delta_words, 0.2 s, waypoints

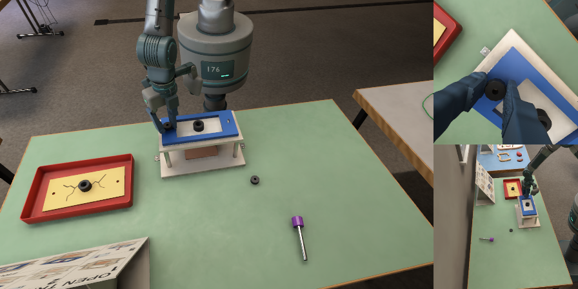R -142 536 528, -1 100 0, 79 0 61, 28. Base. Camera 695, 1 77 64, 100 -1 0

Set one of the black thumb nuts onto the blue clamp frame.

R right 3 down 1 near 7 tipnear 1 cw 31 tipright 1 close 28 B500500500
